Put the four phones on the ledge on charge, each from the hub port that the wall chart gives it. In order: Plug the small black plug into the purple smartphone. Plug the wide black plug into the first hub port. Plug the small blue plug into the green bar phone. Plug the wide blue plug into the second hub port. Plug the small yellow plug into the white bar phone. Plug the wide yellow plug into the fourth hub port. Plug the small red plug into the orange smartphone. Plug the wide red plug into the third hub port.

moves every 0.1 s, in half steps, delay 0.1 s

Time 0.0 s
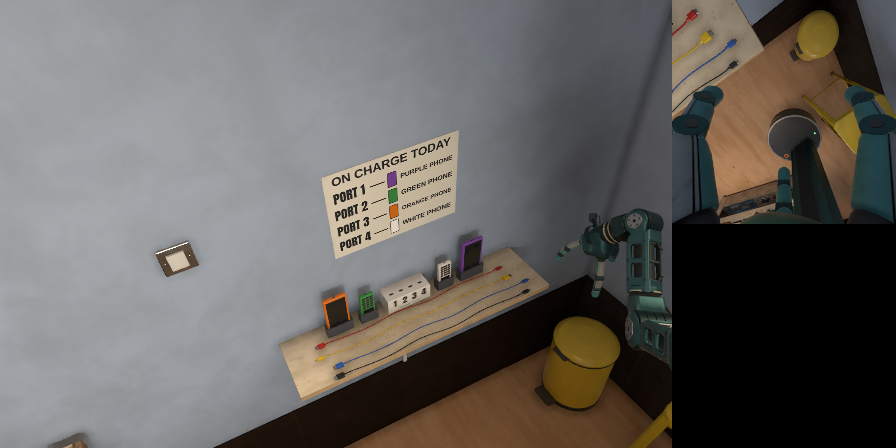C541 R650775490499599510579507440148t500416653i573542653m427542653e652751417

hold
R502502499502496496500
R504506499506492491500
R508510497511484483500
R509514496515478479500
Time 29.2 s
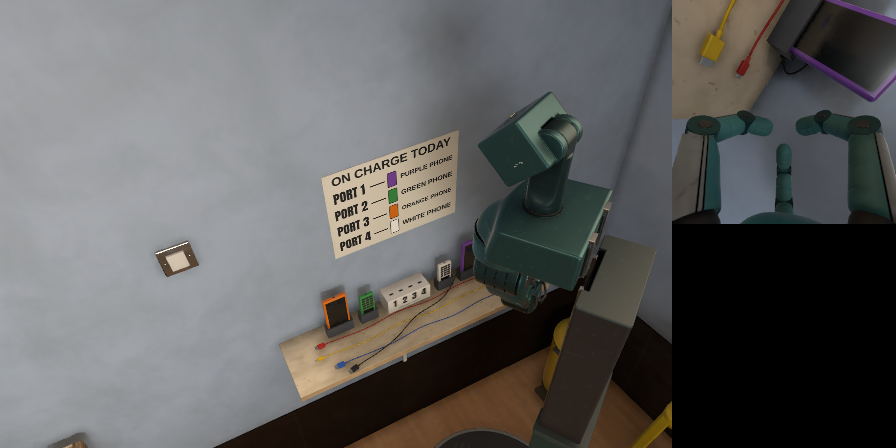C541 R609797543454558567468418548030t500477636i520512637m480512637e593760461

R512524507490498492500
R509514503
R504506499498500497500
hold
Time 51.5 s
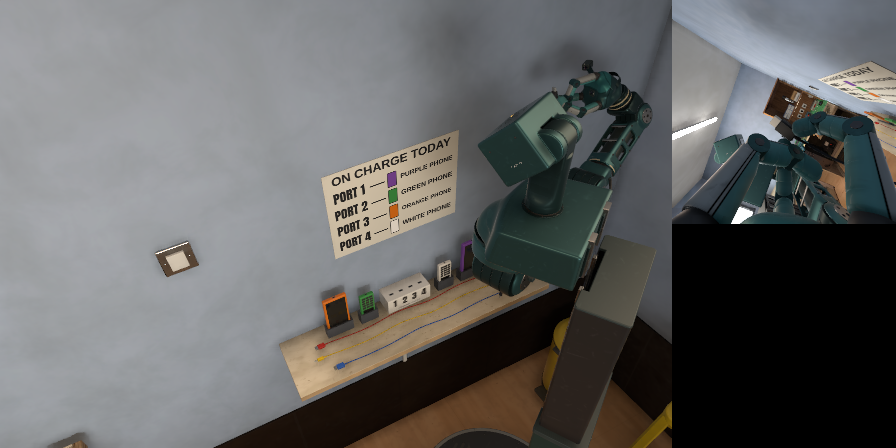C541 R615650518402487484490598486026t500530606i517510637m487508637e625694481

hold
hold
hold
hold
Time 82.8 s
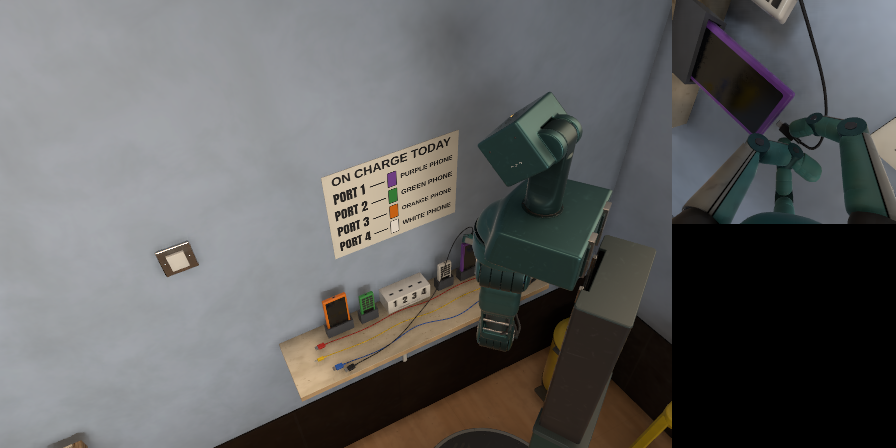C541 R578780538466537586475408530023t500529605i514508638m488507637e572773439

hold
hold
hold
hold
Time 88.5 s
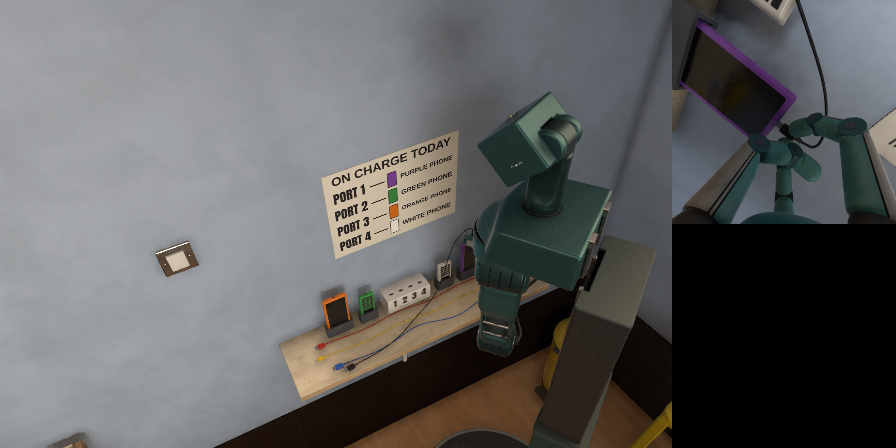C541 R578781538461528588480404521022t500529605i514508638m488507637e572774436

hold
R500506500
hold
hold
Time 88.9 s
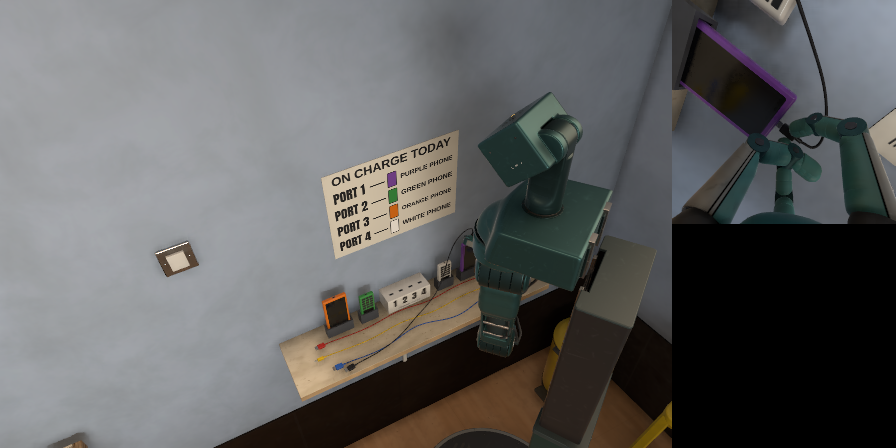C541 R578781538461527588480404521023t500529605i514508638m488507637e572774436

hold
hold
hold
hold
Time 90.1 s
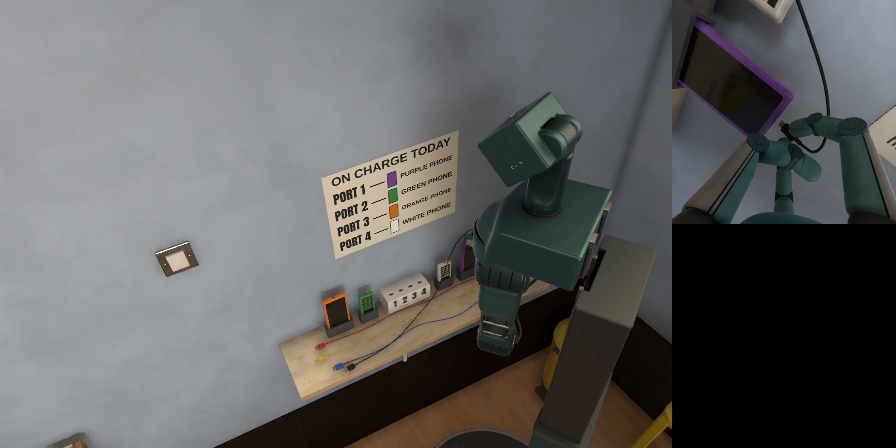C541 R578780538461528588480404522023t500529605i514508638m488507637e572774437

hold
hold
hold
hold
R500498500493500497500
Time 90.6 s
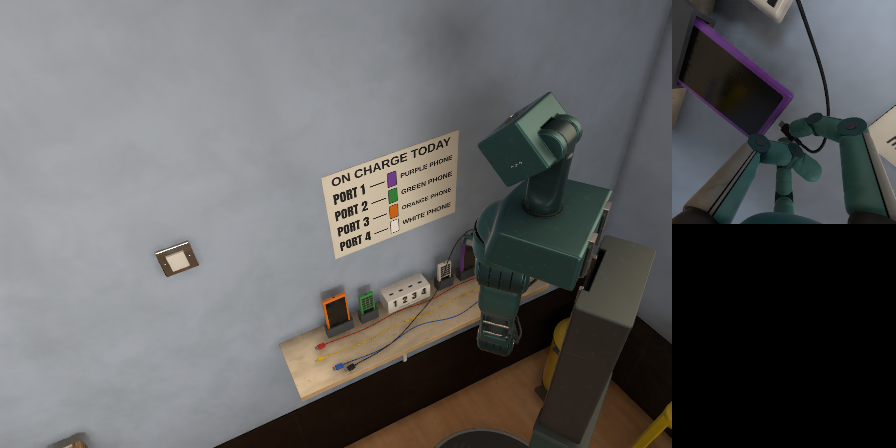C541 R578780539461528588480404522023t500529605i514508638m488507637e572774437

R502498499488500496500
R502496499481500493500
R502496499476500492500
R500494500475498490500
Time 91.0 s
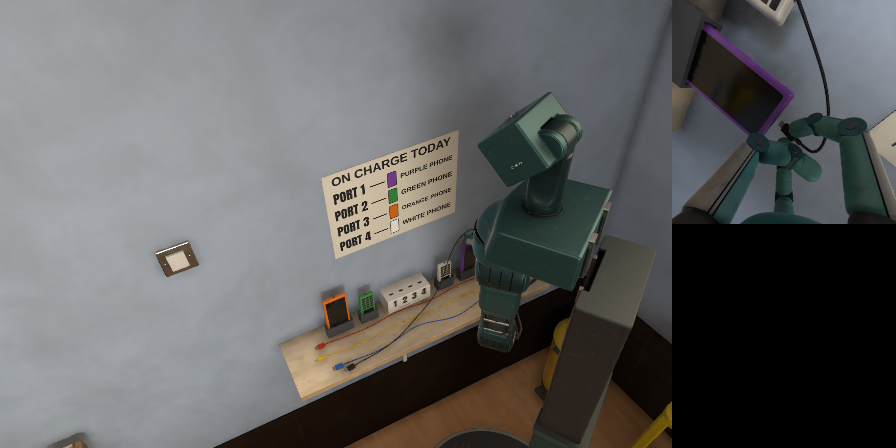C541 R578780538462536585477407529023t500529605i514508638m488507637e573773440

R500496500477498491500
R501498502483500492500
R500500500490500495500
R500502500494500499500
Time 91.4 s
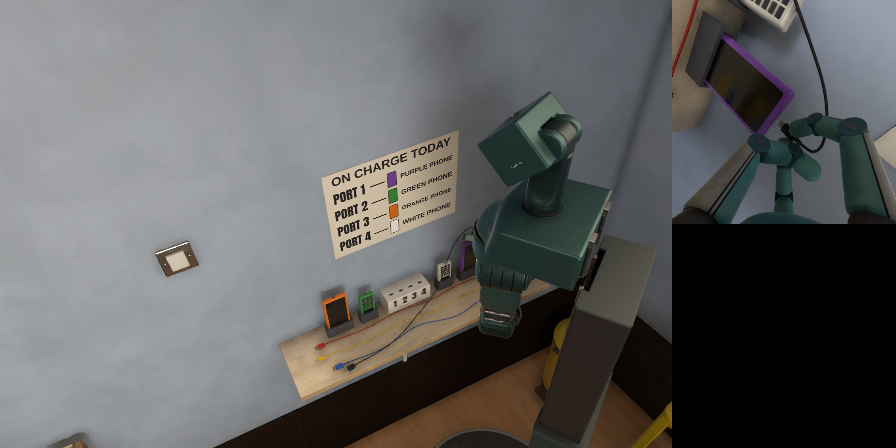C541 R578780538464551578471414543022t500529605i514508638m488507637e575770448

R500502500
hold
hold
R500500500
R500502500e498492494
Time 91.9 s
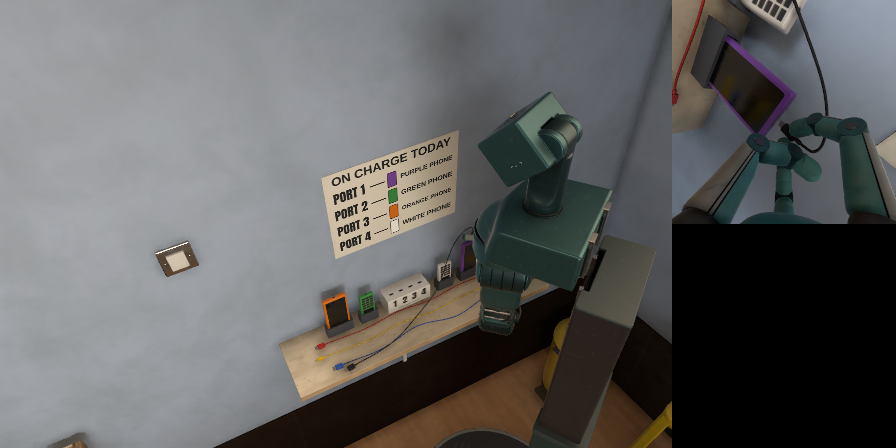C541 R578780538464553577471416545023t500529605i514508638m488507637e575770449

Re496484491
Re496476486
Re495472484
Re495470484
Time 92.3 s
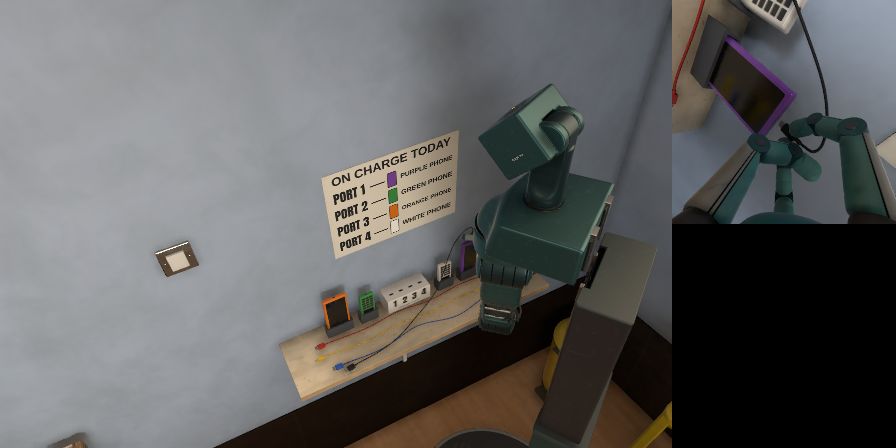C541 R578780538464553577471416545022t500529605i514508638m488507637e574767448

R500500500e496470486
Re495474489
Re496480491
R500498500
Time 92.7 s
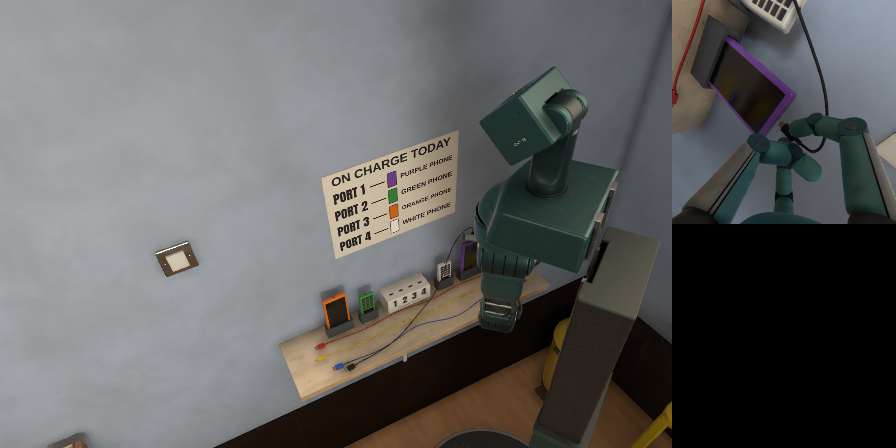C541 R578780538464553577471416545023t500529605i514508638m488507637e573761445

hold
hold
R499498498493496497500
R499496496490494495500
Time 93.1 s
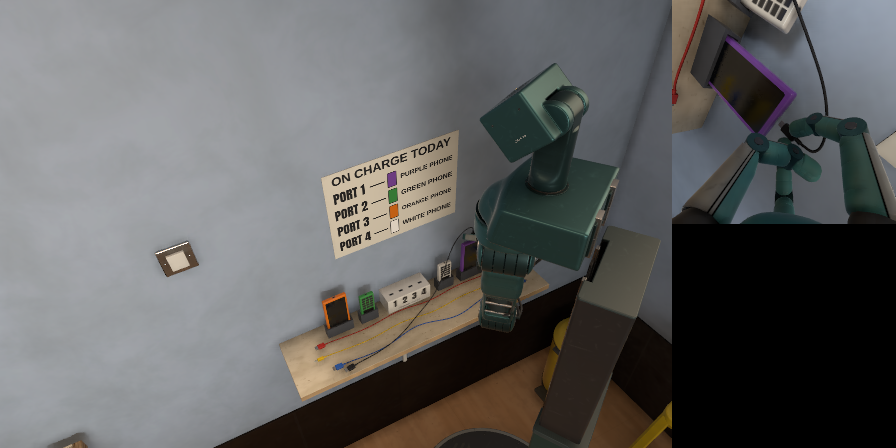C541 R578780538464554576471416546023t500529605i514508638m488507637e573760444

R501498497491496497500
hold
R500502500
R499502498
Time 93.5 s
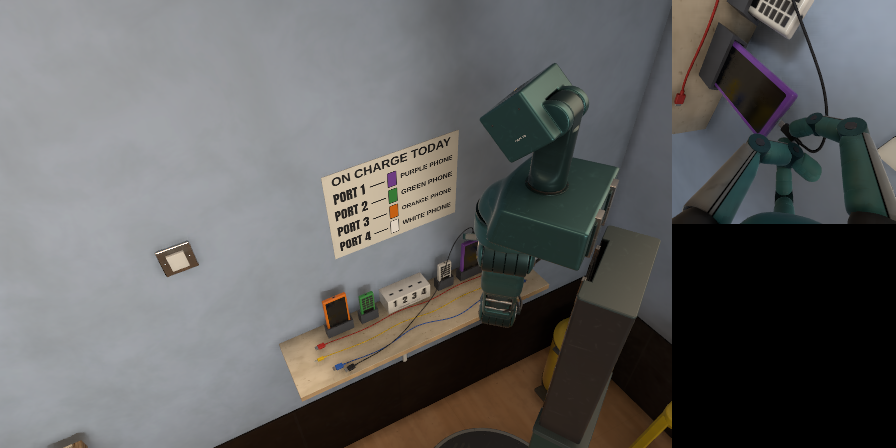C541 R578780537464559572468419549023t500529605i514508638m488507637e574759447

hold
hold
hold
hold
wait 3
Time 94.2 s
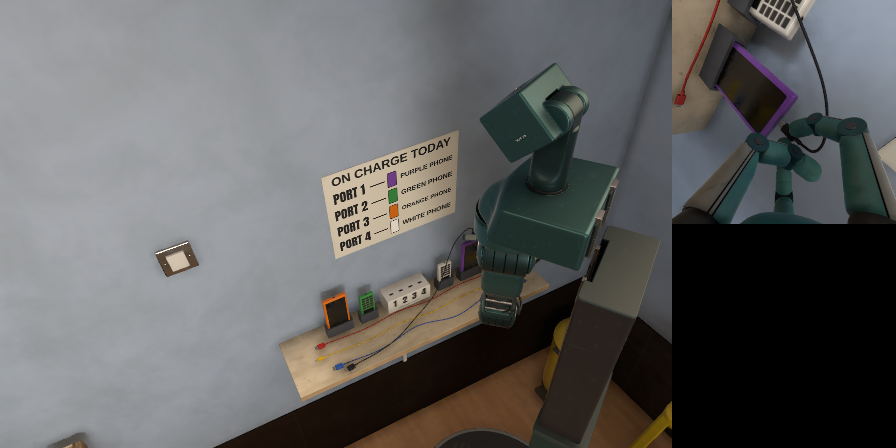C541 R578780537464559572468419549022t500529605i514508638m488507637e574759447

R499500503
hold
hold
R500502500
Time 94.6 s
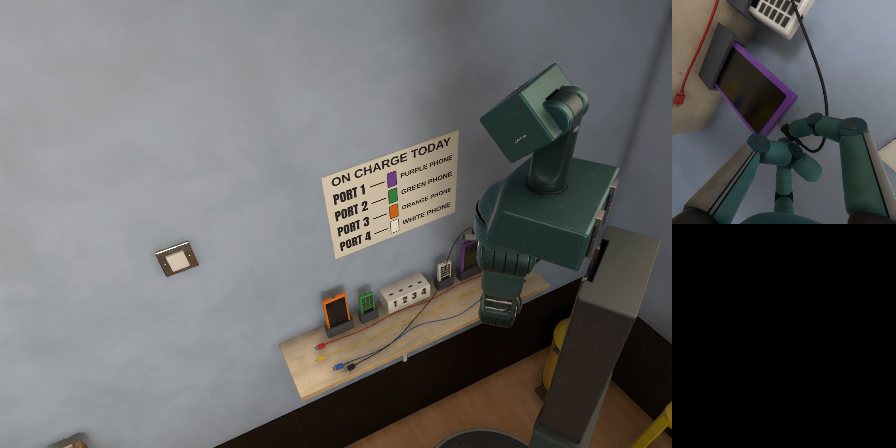C541 R578780538464559572468419549023t500529605i514508638m488507637e574759447

hold
hold
R500502500
hold
R500502500
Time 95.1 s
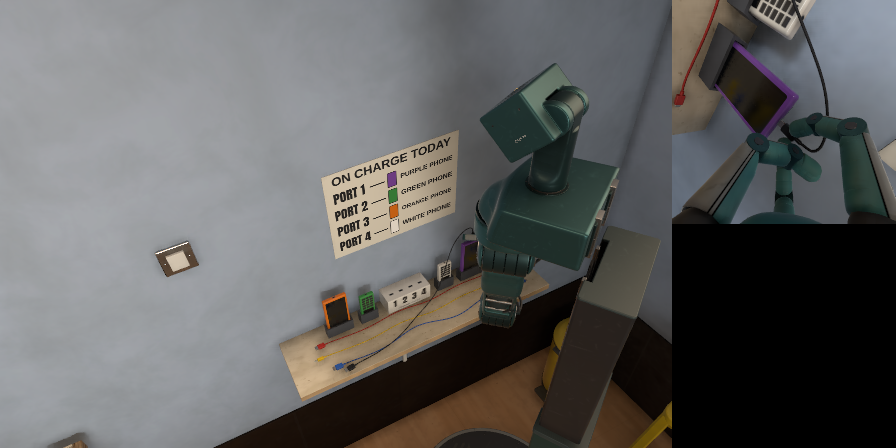C541 R578781538464558572468419549023t500529605i514508638m488507637e574759447

hold
R500502500
hold
hold
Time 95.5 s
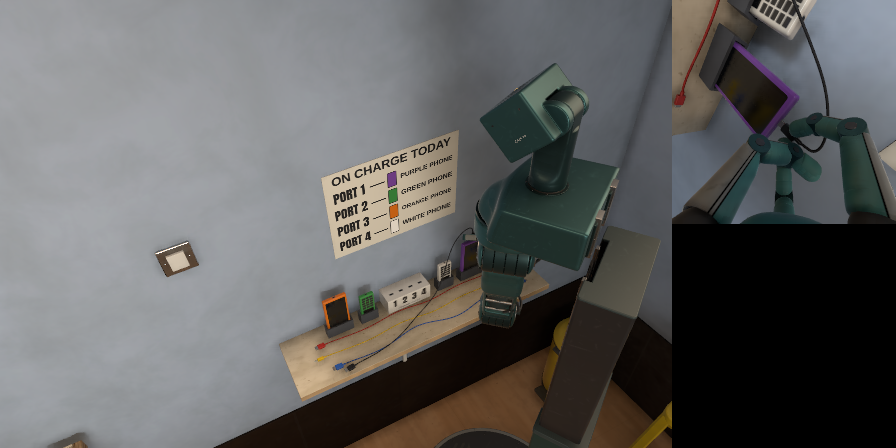C541 R578781538464558572468419549023t500529605i514508638m488507637e574759447

R500502500
hold
hold
R500502500
hold
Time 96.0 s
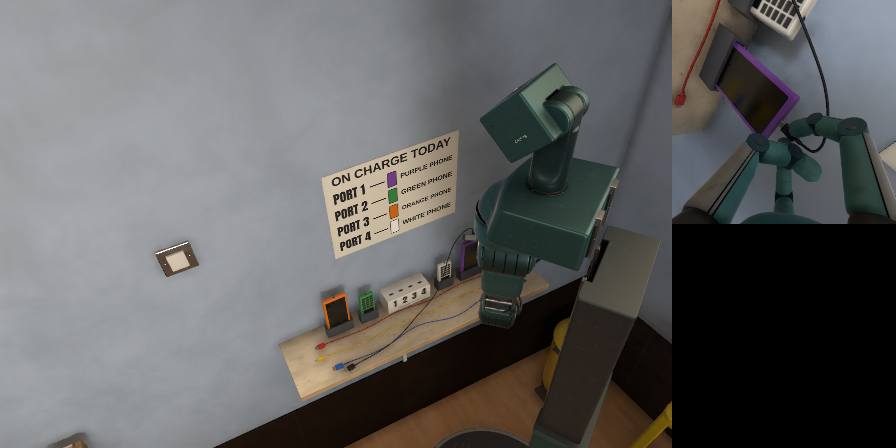C541 R578781538464558572468419549023t500529605i514508638m488507637e574759447

hold
Rt500476528i492495494m507496495
Rt500476529i484491487m515492488
Rt500486517i477487478m522487479
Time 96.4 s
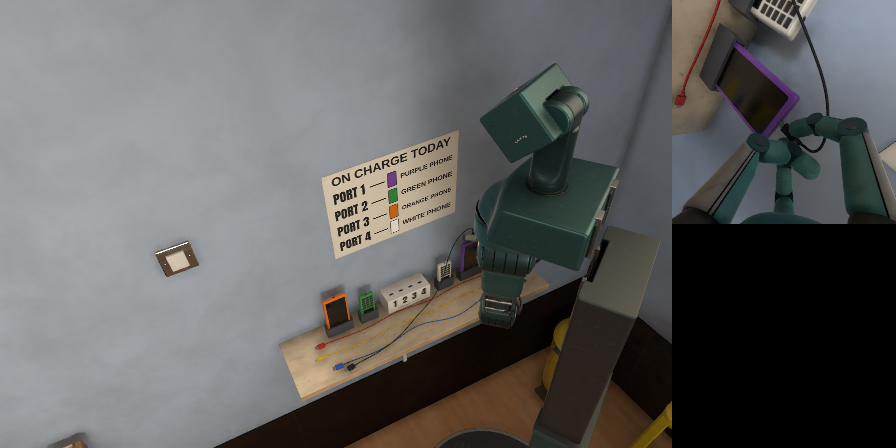C541 R578781538464558573468419549019t500524613i514508638m488507637e574759447

Rt500503496i475485475m524486477
Rt500506494
Rt500504495m524486477
Rt500501499
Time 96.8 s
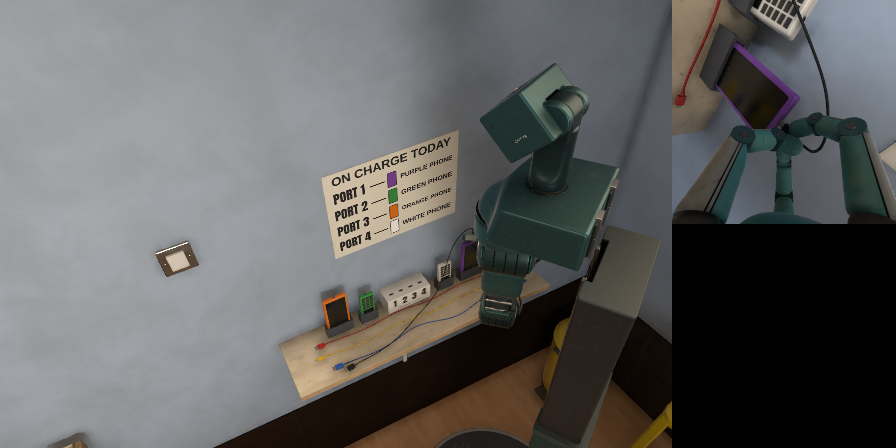C541 R578781538464558573468419549013t500514625i514508638m488507637e574759447

Rt500499501
Ri474485474
hold
Rt500514486
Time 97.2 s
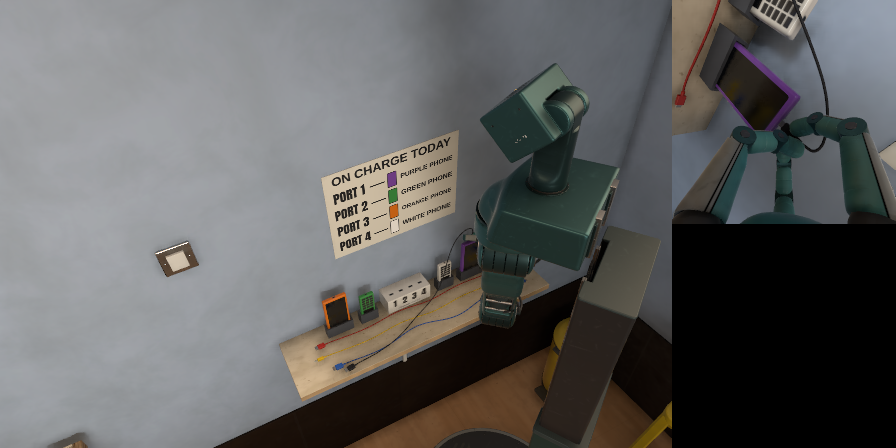C541 R578781538464558573468419549013t500514625i514508639m489506637e574759447

Rt500515483
Rt500511485
Rt500504493
hold
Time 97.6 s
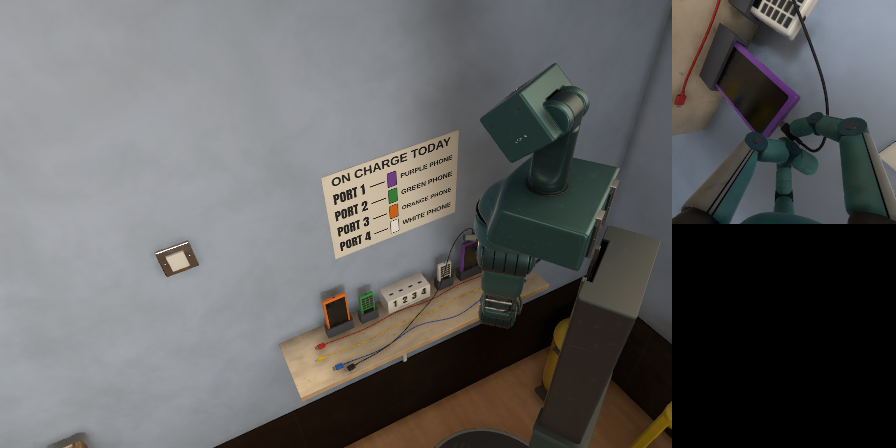C541 R578781538463558573468419549022t500528609i514508639m489506636e574759447

Rm522487479
Rm512493488
Rm510494490
Rt500499501
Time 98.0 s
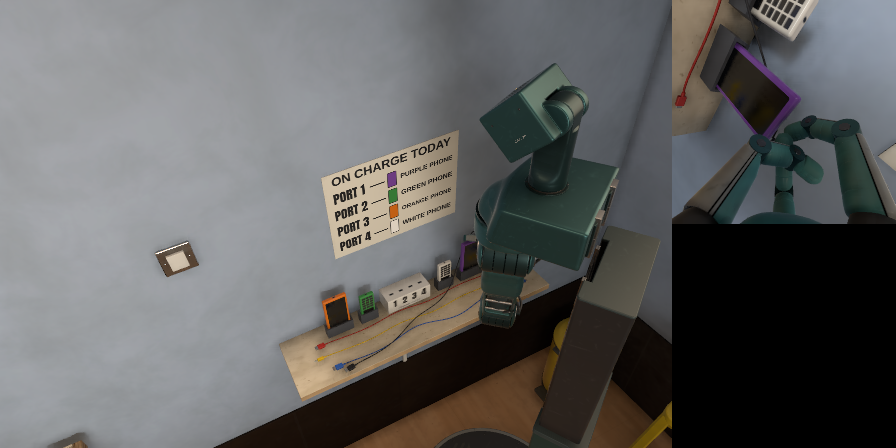C541 R578781538464559572468419549011t500530604i508505636m501499625e573759447

Rt500498501
hold
hold
hold
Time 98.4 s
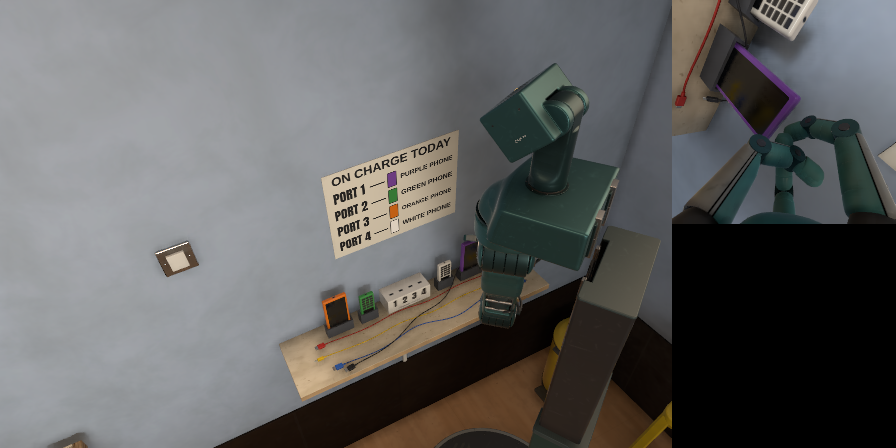C541 R578781538464559572468419549011t500530601i508505636m502499624e573759447

Rt500500504
Rt500500505
Rt500500505
hold
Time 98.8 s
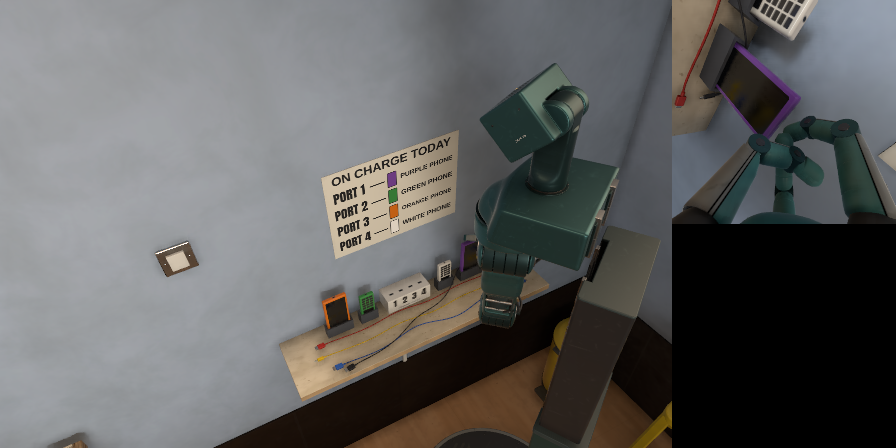C541 R578781538464559572468419549011t500530602i507504635m502499623e574759447

hold
R501498497t500496506i483490482m507496496
R509486485502500499500t500472528i502501501m488507513
R519468471503500498500t500456533i507504500m484510512
